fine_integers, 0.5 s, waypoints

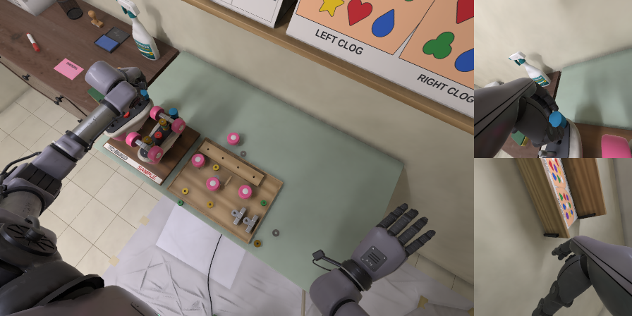R 443 -255 299, 75 -49 -44, 58 16 80, 96, tips 15 -12 123, 26 105 124, 5 106 125, -16 106 122, -40 102 103. L 464 604 168, 1 -2 -100, -80 -59 0, 29, tips 15 -23 124, 22 -67 125, 5 -66 125, -12 -43 56, -28 -40 52. Base. Head 33 69. Camera 207 30 869, 30 20 -93, 54 -84 0
44342,-25518,29882,15262,13621,3332,9600,1504,-1197,12309,2592,10544,12443,500,10621,12529,-1610,10621,12173,-3973,10205,10317,46391,60428,16752,27950,-14096,186,2864,1477,-2309,12423,2229,-6726,12516,500,-6622,12506,-1175,-4264,5581,-2761,-3958,5151,0,0,0,5745,12011

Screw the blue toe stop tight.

44381,-25532,29891,15259,13625,3341,9600,1500,-1193,12310,2591,10539,12445,500,10616,12531,-1610,10615,12175,-3972,10200,10320,46373,60660,16734,31364,922,98,3483,1463,-2095,12420,2243,-7183,12518,500,-7157,12515,-1168,-4105,6175,-2661,-3759,5651,-6,-10,0,5719,12002
